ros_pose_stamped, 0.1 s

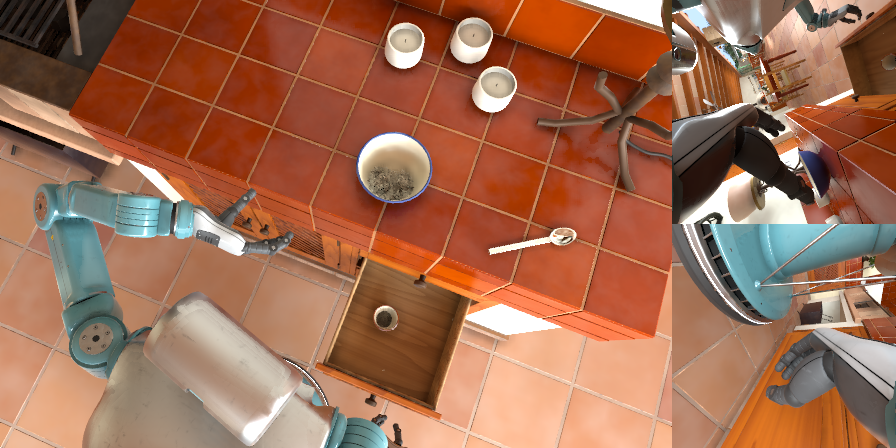R 189 -346 372, 56 0 -83, 0 100 0, 22, tips 15 25 125, 21 63 126, 4 61 126. L 489 60 975, 78 -45 -42, 50 87 0, 95, tips 15 8 124, 21 -102 126, 5 -102 126. Camera 305 -156 1857, 24 10 -97, 37 -93 -1
right_pose: {position: {x: 0.1893, y: -0.3464, z: 0.3717}, orientation: {x: 0.003, y: 0.956, z: 0.001, w: 0.294}}
right_gripper: {position: 0.0223}
right_thumb: {thumb_x: 0.0155, thumb_y: 0.0248, thumb_z: 0.1247}
right_index: {index_x: 0.0208, index_y: 0.0634, index_z: 0.1258}
right_middle: {middle_x: 0.0041, middle_y: 0.0608, middle_z: 0.1257}
left_pose: {position: {x: 0.4887, y: 0.0604, z: 0.9749}, orientation: {x: 0.217, y: 0.816, z: -0.139, w: 0.518}}
left_gripper: {position: 0.0946}
left_thumb: {thumb_x: 0.0147, thumb_y: 0.0077, thumb_z: 0.1244}
left_index: {index_x: 0.0214, index_y: -0.1017, index_z: 0.1256}
left_middle: {middle_x: 0.0046, middle_y: -0.1022, middle_z: 0.1256}

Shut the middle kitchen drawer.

right_pose: {position: {x: 0.1892, y: -0.3469, z: 0.3720}, orientation: {x: 0.002, y: 0.956, z: 0.000, w: 0.293}}
right_gripper: {position: 0.0118}
right_thumb: {thumb_x: 0.0155, thumb_y: 0.0308, thumb_z: 0.1247}
right_index: {index_x: 0.0208, index_y: 0.0574, index_z: 0.1258}
right_middle: {middle_x: 0.0041, middle_y: 0.0548, middle_z: 0.1257}
left_pose: {position: {x: 0.4887, y: 0.0606, z: 0.9750}, orientation: {x: 0.217, y: 0.816, z: -0.139, w: 0.518}}
left_gripper: {position: 0.0952}
left_thumb: {thumb_x: 0.0147, thumb_y: 0.0079, thumb_z: 0.1246}
left_index: {index_x: 0.0213, index_y: -0.1022, index_z: 0.1255}
left_middle: {middle_x: 0.0047, middle_y: -0.1026, middle_z: 0.1254}
